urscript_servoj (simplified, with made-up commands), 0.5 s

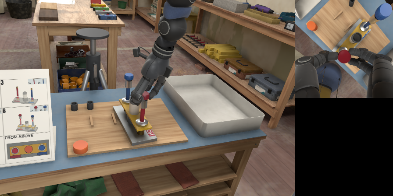R joints 110 20 -118 121 -61 -11 -104, 671 3 173, 27 7 -96, 37 -93 3, 24, tips 0 -25 157, 15 21 159, -15 22 159. Torso joints 641. Camera 131 467 582, 65 -58 -50, -62 -78 9
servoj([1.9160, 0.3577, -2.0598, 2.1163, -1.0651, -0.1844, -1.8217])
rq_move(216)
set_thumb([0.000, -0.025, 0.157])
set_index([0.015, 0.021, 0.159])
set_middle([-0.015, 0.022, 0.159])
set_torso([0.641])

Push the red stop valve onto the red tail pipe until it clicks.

servoj([1.8894, 0.3531, -2.0718, 2.1037, -1.0549, -0.2079, -1.8329])
rq_move(241)
set_thumb([0.000, -0.010, 0.151])
set_index([0.015, 0.009, 0.154])
set_middle([-0.015, 0.009, 0.154])
set_torso([0.640])
